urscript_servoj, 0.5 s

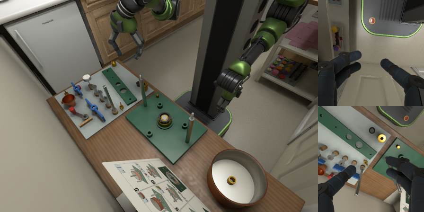R joints -29 1 128 -44 -110 -119, 432 -111 1028, 9 2 -100, -60 80 -4, 53, tips 0 -35 145, 12 34 146, -12 35 146. L joints 0 -33 103 0 -110 0, 151 221 728, 0 0 -100, -100 0 0, 34, tips 0 26 146, 12 -25 147, -12 -25 147. Torso joints 695. Base. Camera 725 387 1429, -39 -46 -80, -72 70 -4
servoj([-0.5108, 0.0093, 2.2388, -0.7756, -1.9260, -2.0731]) # right
rq_move(148) # right
set_thumb([0.000, -0.035, 0.145]) # right
set_index([0.012, 0.034, 0.146]) # right
set_middle([-0.012, 0.035, 0.146]) # right
servoj([0.0062, -0.5674, 1.8005, 0.0008, -1.9280, -0.0045]) # left
rq_move(187) # left
set_thumb([0.000, 0.026, 0.146]) # left
set_index([0.012, -0.025, 0.147]) # left
set_middle([-0.012, -0.025, 0.147]) # left
set_torso([0.695])
set_base([0.000, 0.000, 0.0000])

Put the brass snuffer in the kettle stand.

servoj([-0.1612, -0.1186, 2.1835, -0.7302, -1.8424, -2.0219]) # right
rq_move(147) # right
set_index([0.012, 0.035, 0.146]) # right
set_middle([-0.012, 0.036, 0.146]) # right
servoj([0.0054, -0.5672, 1.8004, 0.0008, -1.9281, -0.0036]) # left
rq_move(186) # left
set_base([0.000, 0.000, -0.0001])
